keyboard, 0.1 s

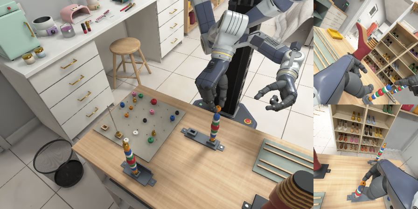R 142 448 421, 20 93 -32, -85 0 -53, 5, tips 15 32 124, 16 58 126, 7 45 65, -10 42 58, -22 41 52. L 302 481 456, -93 18 -32, -32 0 95, 21, tips 15 -21 125, 15 -72 125, 6 -44 74, -10 -40 66, -22 -39 60. Base. Camera 652, -7 71 70, 100 9 0

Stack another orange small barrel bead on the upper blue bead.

R> f3 x5
